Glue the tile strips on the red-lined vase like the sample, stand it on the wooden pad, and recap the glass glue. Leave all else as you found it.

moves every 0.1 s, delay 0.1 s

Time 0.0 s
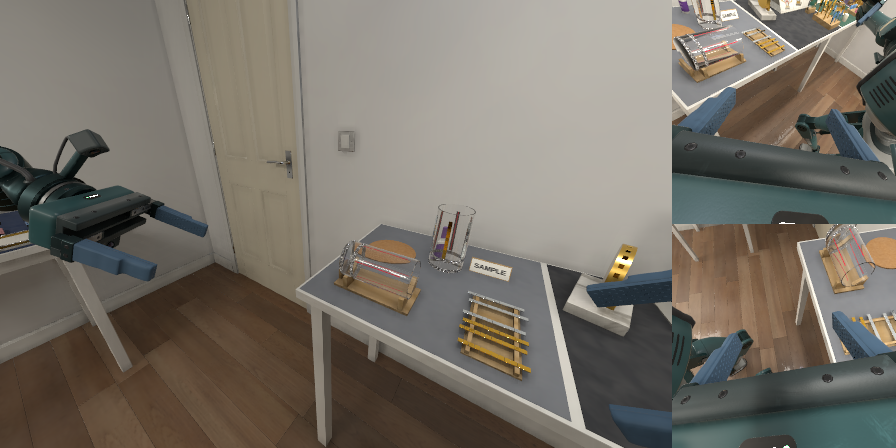C523 R553543281444564553559486580110e633557226 L449541317590544499501496400110e368544255 E511523

hold
R500497500 L500497500
R500491500e500491500 L500491500e500491500
R500483500e500482499 L500483500e500482500
R500476500e500477502 L500476500e500478501
R500474500e500476505 L500474500e500480503
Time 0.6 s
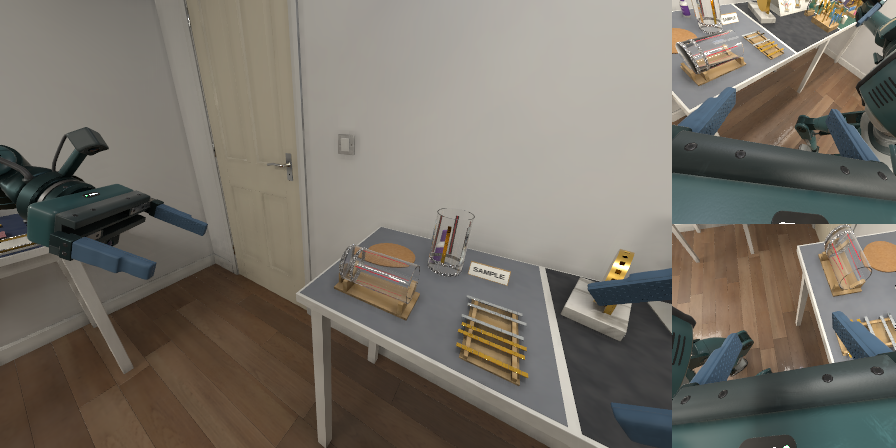C523 R553542281444564553559486580110e633556227 L449539317590544500501497400110e368544255 E511523

R500477500e500478503 L500477500e500480502
R500479500e500480500 L500480500e500480500
R500481500e500481499 L500481500e500480499
R500485500e500483495 L500485500e499478497
Re500490494 Le499485496
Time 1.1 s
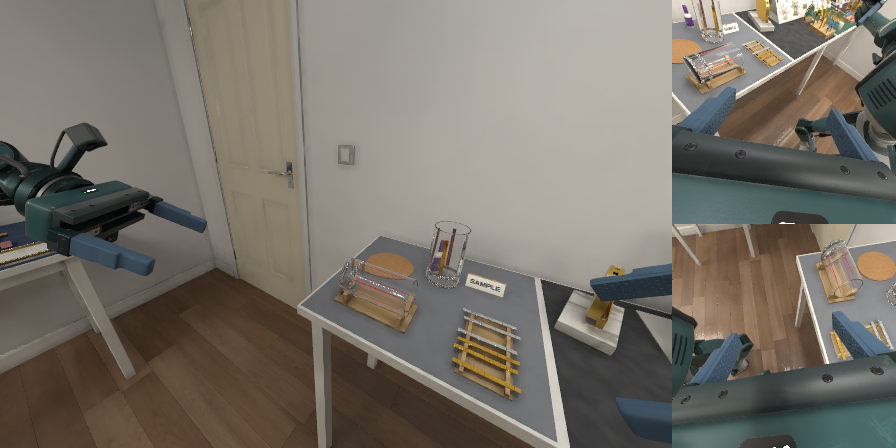C523 R553542281444564552558486580110e633557226 L449540317590544499501496400110e368544255 E511523

hold
hold
hold
R500499500 L500499500
hold
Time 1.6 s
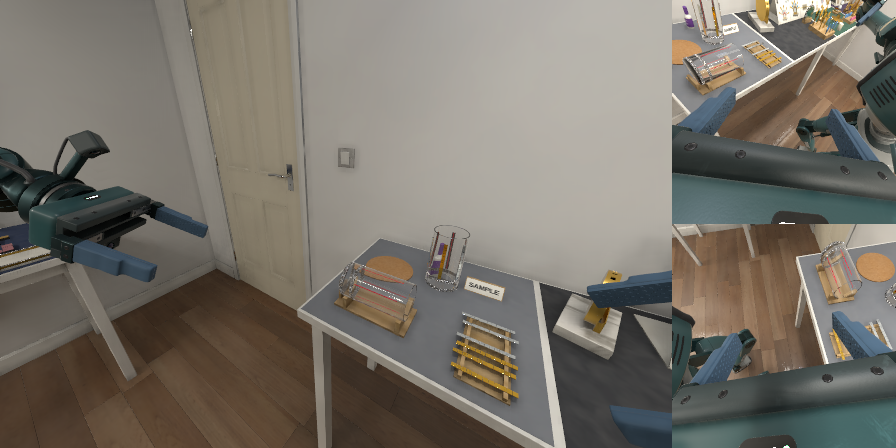C523 R553543281444564553559486580110e633557226 L449541317590544500501496400110e368544255 E511523

B506501500
B517503501
B529506502
B540509503
B549511504
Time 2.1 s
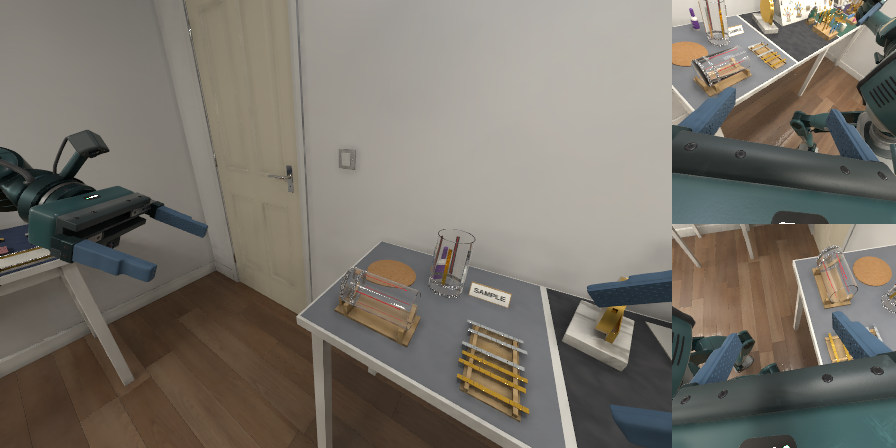C523 R553543281444564553559485580110e633557226 L449541317590544500501497400110e368544255 E511523

B557512504
B561512504
B565513505
B565514505
B562513504
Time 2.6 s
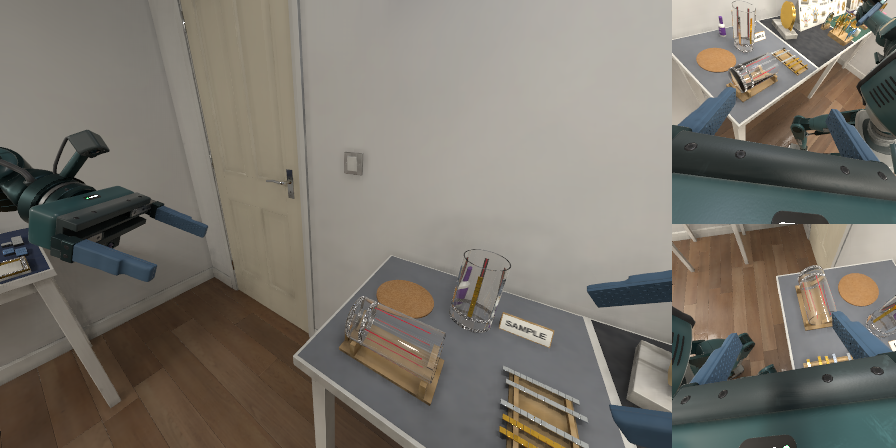C523 R553543281444564552559486580110e633557225 L449541317590544500501496400110e368544254 E511523

B557512504
B550510504
B542509503
B533507502
B521505502
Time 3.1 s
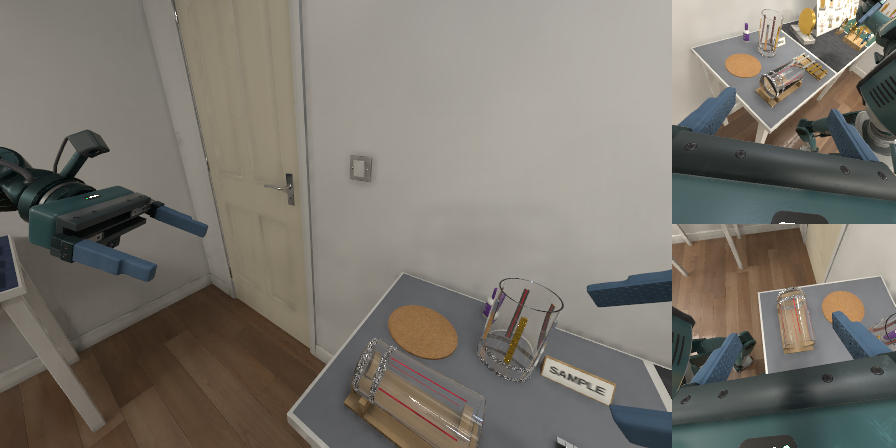C523 R553543281444564552558486580110e633557225 L449541317590544499501496400110e368544254 E511523

B509502501
hold
hold
hold
hold
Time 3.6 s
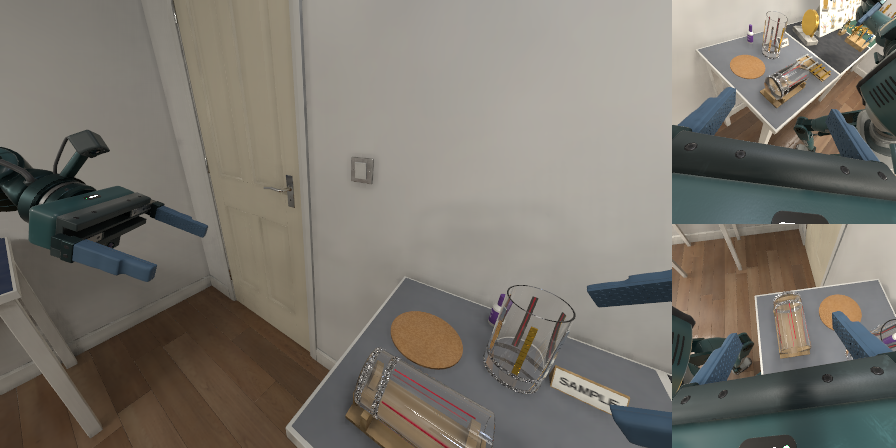C523 R553543281444564552559486580110e633557226 L449541317590544500501496400110e368544255 E511523

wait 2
E494507
E475529
E450557
E432578
E433578
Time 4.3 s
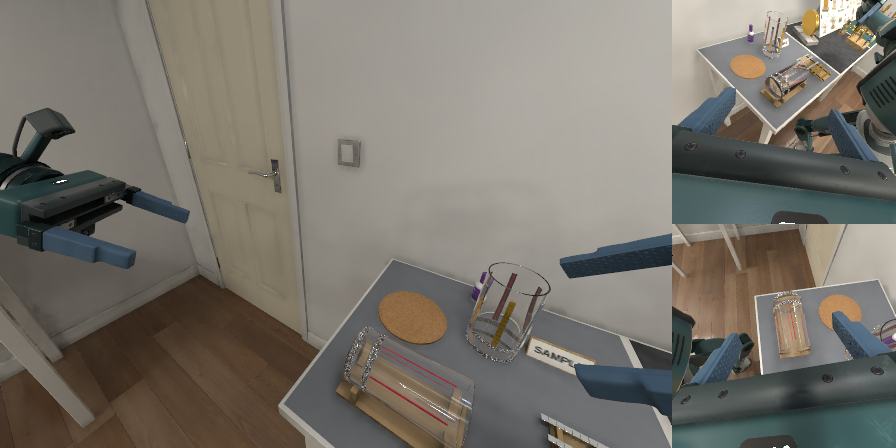C531 R545539288438564545548486586110e632553242 L438537311589544510513496401110e365540239 E504531

E452556
hold
hold
hold
hold
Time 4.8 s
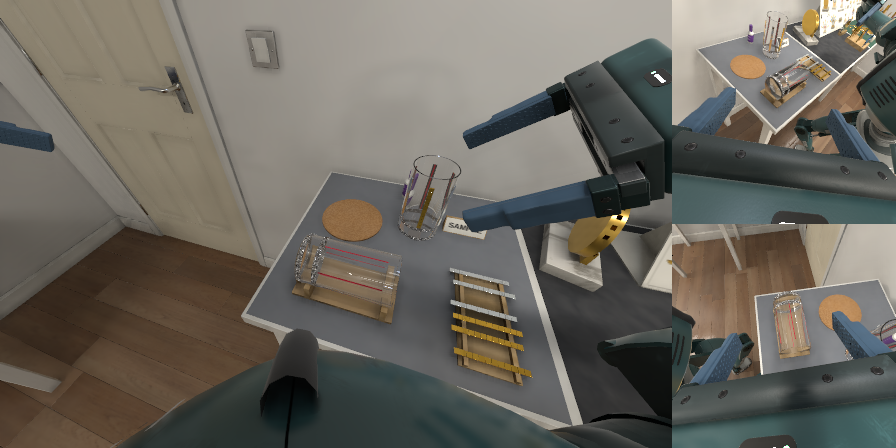C545 R531534298430564532530486594110e626548272 L421531298585544529533496406110e365534213 E492545

hold
hold
R506501505500500500460
R514501512499500501460
R524502521498500502460
R532504527498501502460
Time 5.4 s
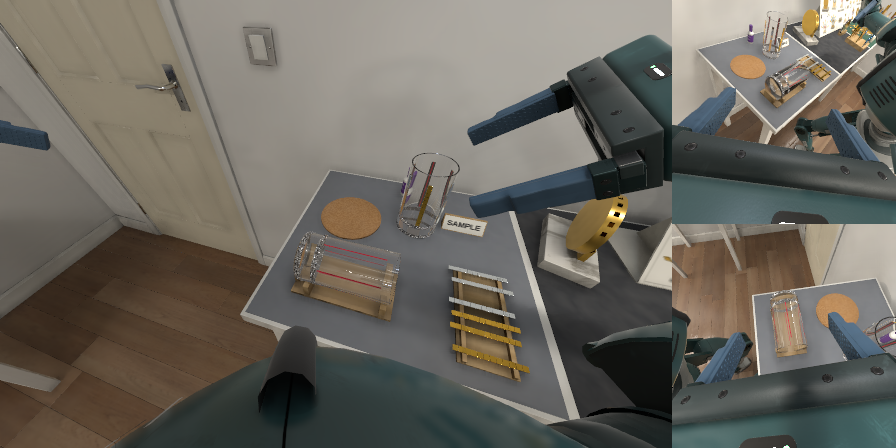C545 R537534303429564531530487595092e626552268 L421531298585544529533496406110e365534213 E492545

R538505532498501503460
R540505535498501503460
R540506536498501502466
R539506536498501502500
R536509539498501502500
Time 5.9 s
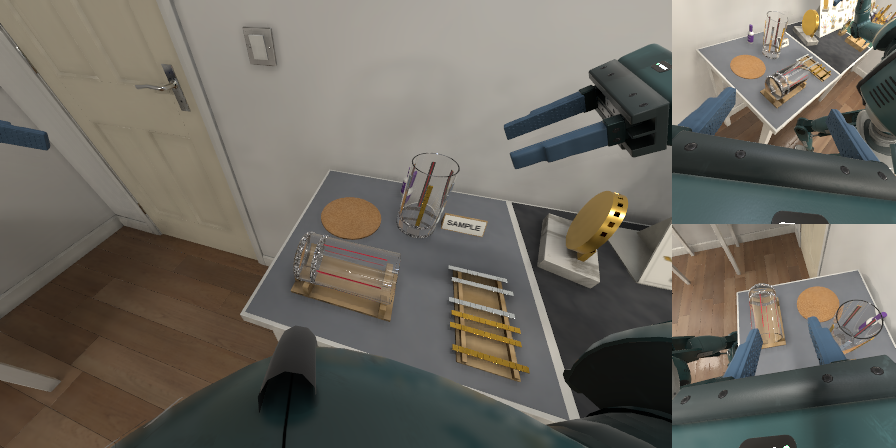C545 R558537321426561529532493595047e623564268 L421531298585544529533496406110e365534213 E492545

R533512541498501502500
R529515543499501502500
R524518545499501502500e493502514
R519522547499501502500
R514524547499501501500
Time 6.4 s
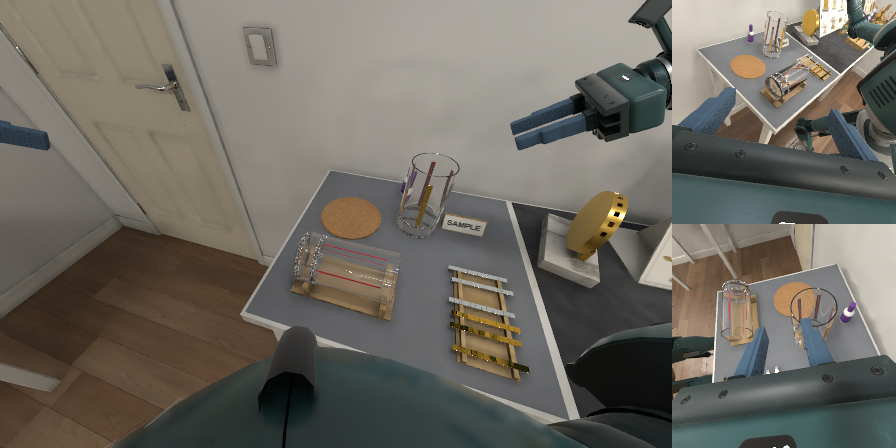C545 R572546344424559528533498595040e620564273 L421531298585544529534496406110e365534213 E492545

R510526547500501501500
R506528547500501501500
R503529546
R501530546500501500500
R499530546500501500500
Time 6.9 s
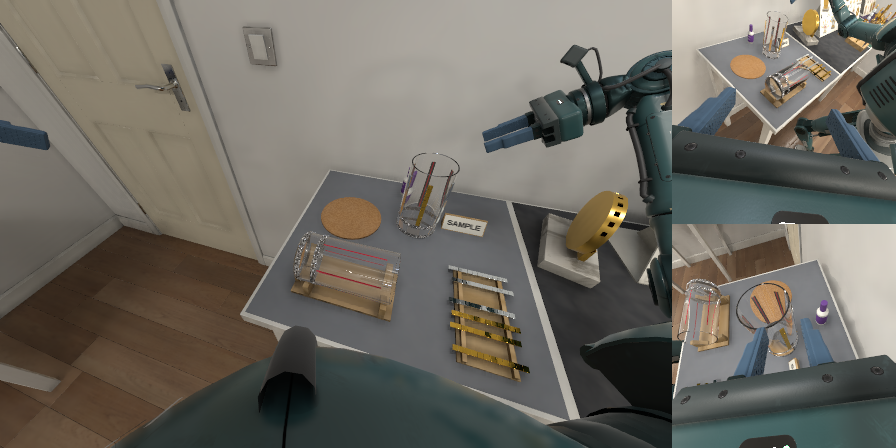C545 R576562368423558527533500594040e611565287 L421531298585544529534496406110e365534213 E492545

R497531545500501500500
R492533542500501500500
R487535538
R479536529501501500500
R474534520
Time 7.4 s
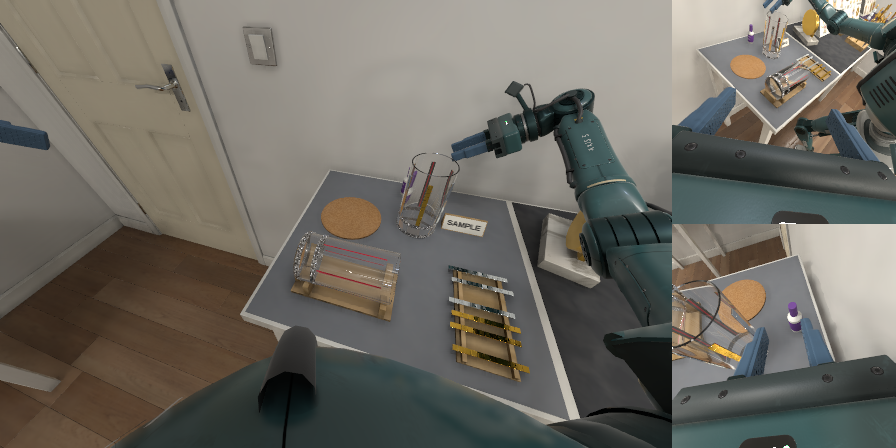C545 R570580387422557527533501594040e597563300 L421531298585544529534496406110e365534213 E492545

R477527512
R484517508
R492508504
hold
hold
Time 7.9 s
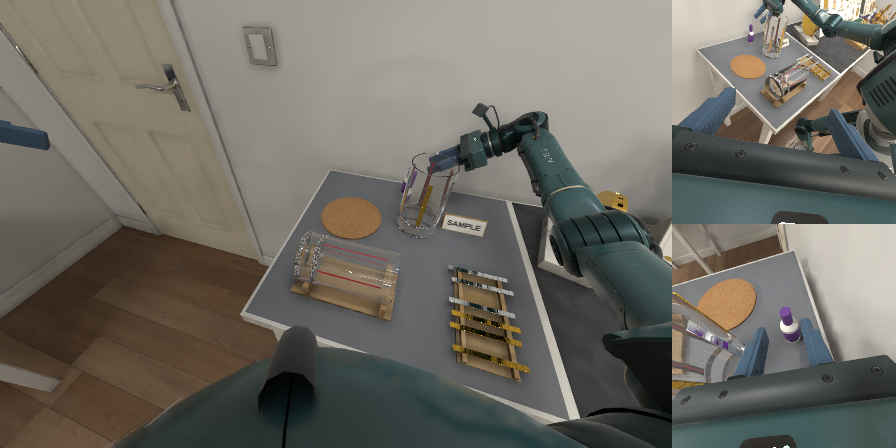C545 R563589391423557528534500594040e593566302 L421531298585544529533496406110e365534213 E492545

hold
R495504503
R489510506
R481516509
R477519510
R479516509
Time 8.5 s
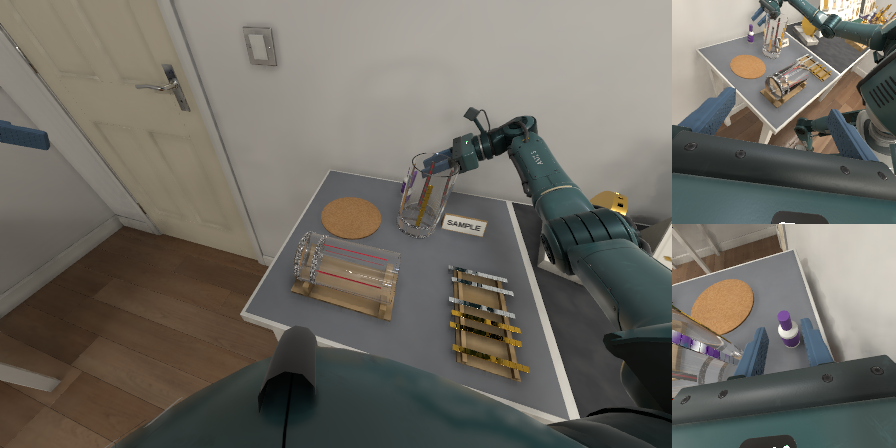C545 R557594393423557528534500594040e588567304 L421531298585544529533496406110e365534213 E492545

R485512506
R492506503
hold
hold
R501500500500500500460
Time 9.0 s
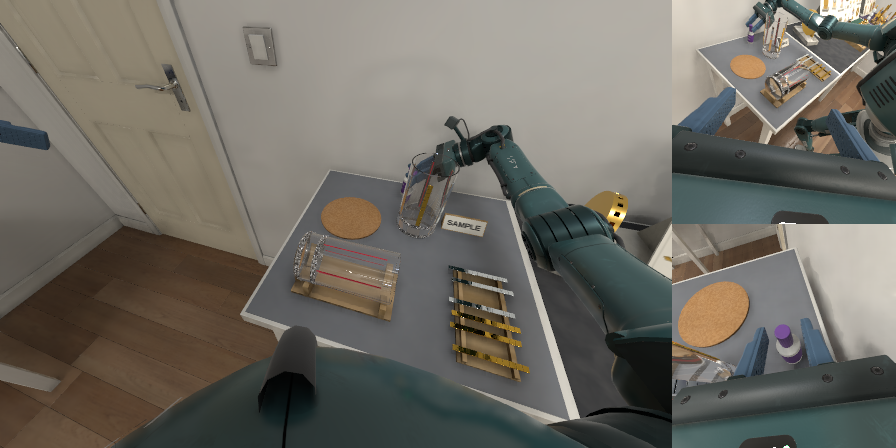C545 R552598396423557528534500594040e585567306 L421531298585544529533496406110e365534213 E492545

hold
hold
hold
hold
hold
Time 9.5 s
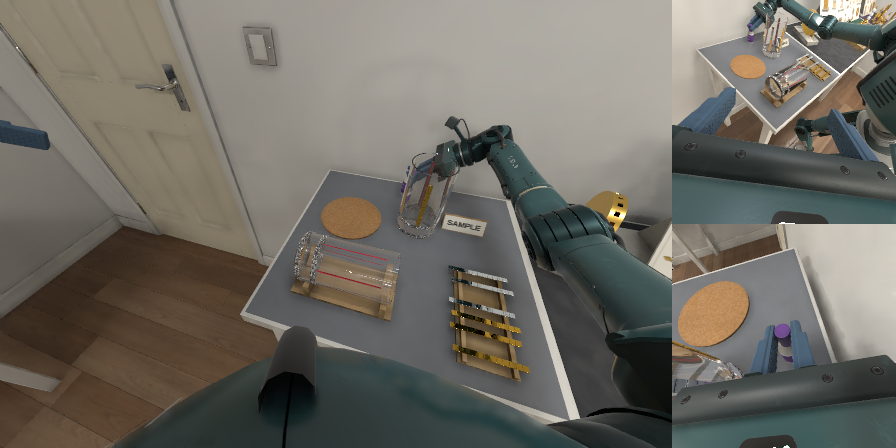C545 R552598396423557528534500594016e585567306 L421531298585544529533496406110e365534213 E492545

R500499500 L500500500500500500460
R503492500 L503501502503501500460
R507483499 L506501505506502500460
R511468498 L510502509510503500460
R512456497e508487501 L513503512514505500463
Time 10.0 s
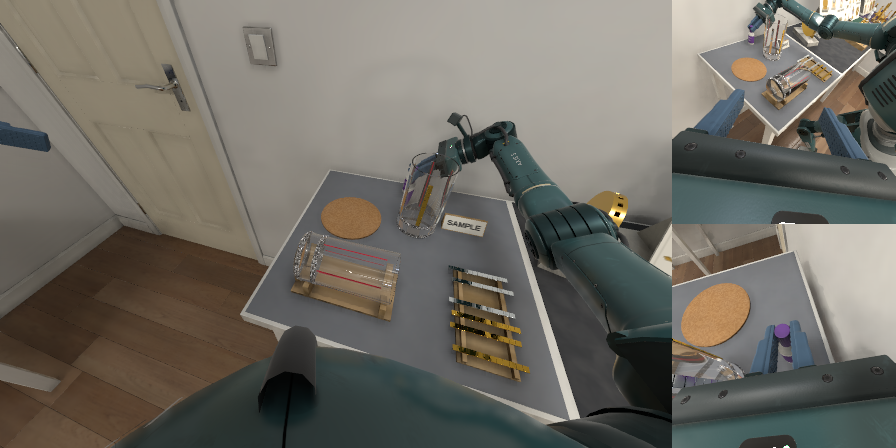C545 R554594395423557528534500594016e587565306 L423531300586542530532502405082e365535214 E492545

R511448497 L515504514517506501500
R509447496499500500500 L515503515518505501500
R507445495 L516503515518505500500
R503445493498501501500 L516503515518505500500
R494447488496503502500 L516504515518504501500
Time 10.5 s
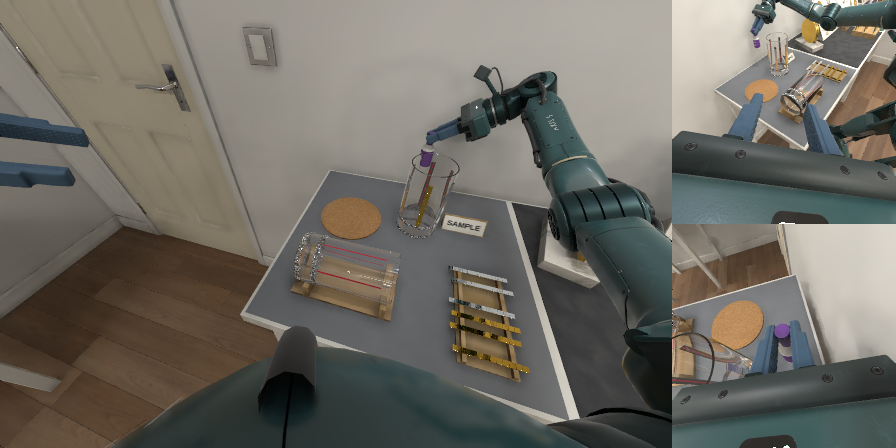C545 R559566394423558528534501594016e591554307 L431533307589532532522532408050e364539221 E492545

R484452483494505503500 L516504515519503501500
R473460478491507504500 L516504515519503501500
R464469475488508505500e499509499 L516504515518503501500
R458478474487509505500e495513500 L516503515518503501500
R456483474486509505500 L516503515519503502500
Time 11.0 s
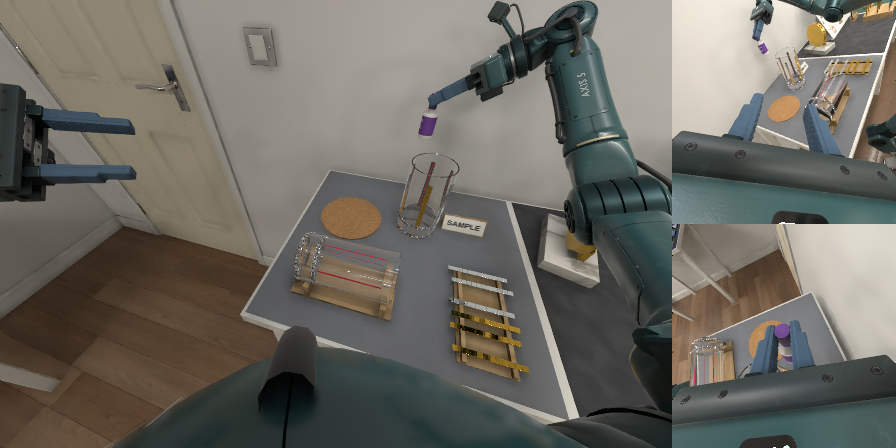C545 R546544383423557529545517587016e592556306 L440535315591522536515562423050e365545229 E492545

R459487475486510506500 L516504515519502502500
R463490477485511506500 L516504515518501502500
R467493480484511506500 L516503515518501502500
R470495482485510506500 L516503515519501502500
R473497484485511506500 L516504515519501501500
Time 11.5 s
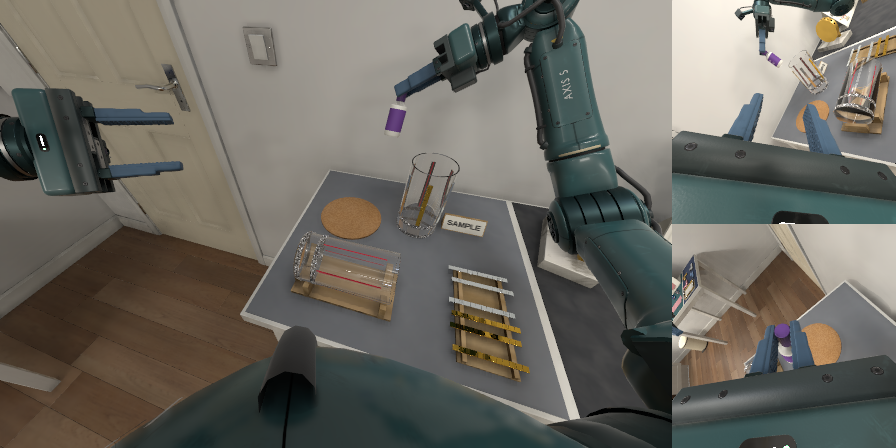C545 R526538371423557529558543569016e589559307 L448536323591512539510585449050e367553239 E492545

R475497485485511506500 L516504515519500502500
R476498486485511506500e490506503 L515503514518500502500e508514516
R478499487485511506500e489506503 L514503513516500502500
R479500487485511506500 L511502510512499501500
R480500488485511506500 L507502507508499501500
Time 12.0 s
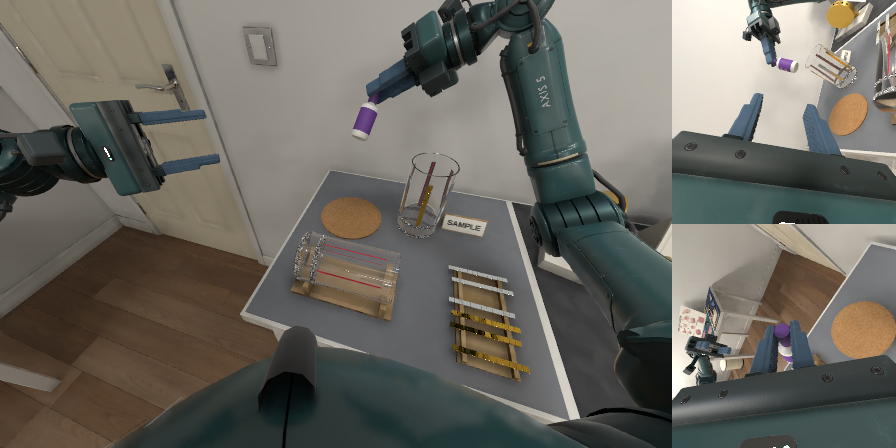C545 R513537363423557529564565541016e584562308 L456538331592502540507597479050e371561247 E492545

R481501488485511505500
R481501489485510505500 L501500501501500500500
R482501489485511506500
R482502489485511506500
R483503489485511506500
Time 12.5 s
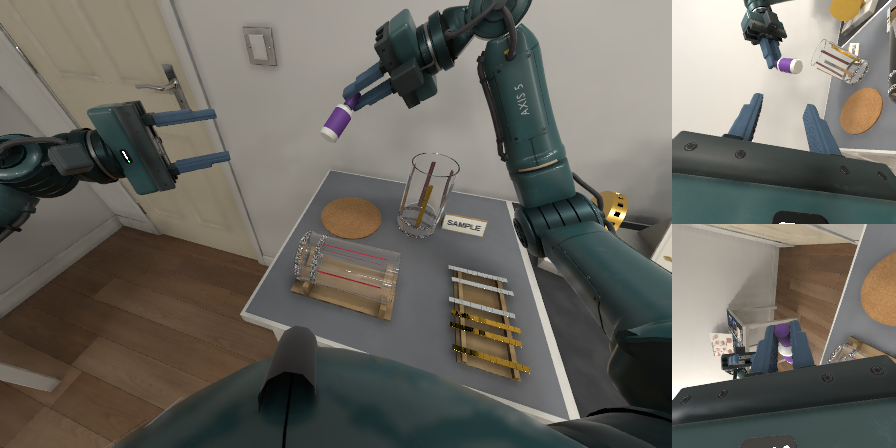C545 R503537357423557529562578508016e580564309 L458538332591500541507598484050e372563248 E492545

R483502490485511506500
R483502490485511505500
R483502490485511505500
R483502490486511506500
R483503490486511506500e485507501
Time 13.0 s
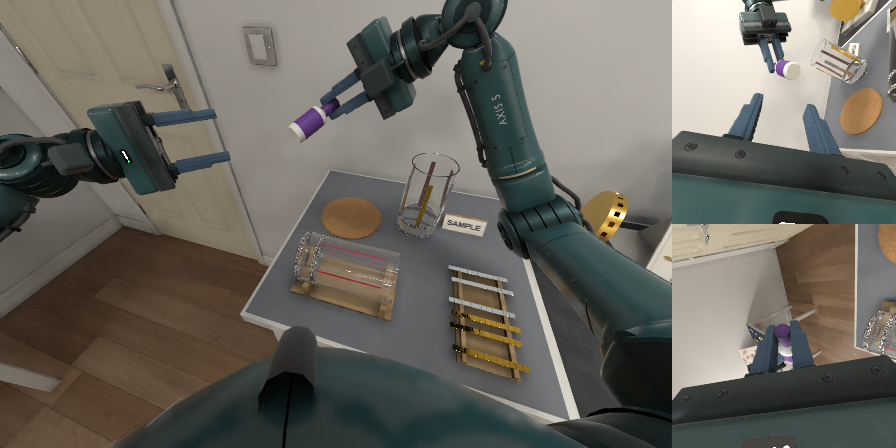C545 R493538352424558529552582474016e574565310 L458538332591500541507598484050e372562248 E492545

R483502489485511506500
R483502489485511505500
R484502490486510505500
R486502492487509505500
R489502493489507504500
